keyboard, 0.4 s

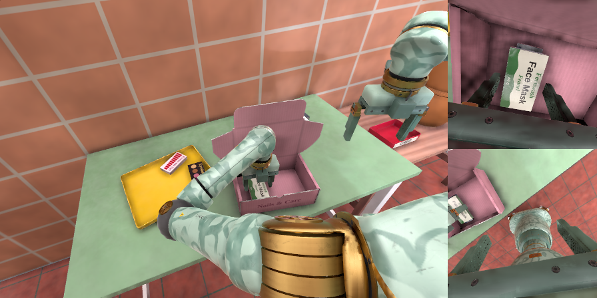R 336 355 399, 0 100 0, 100 0 -8, 110. L 72 597 448, 0 100 5, 99 -1 13, 72. Base. Camera 1420, -5 68 73, 100 7 0

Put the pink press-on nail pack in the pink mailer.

L> a34 r69 s9 i1 e3
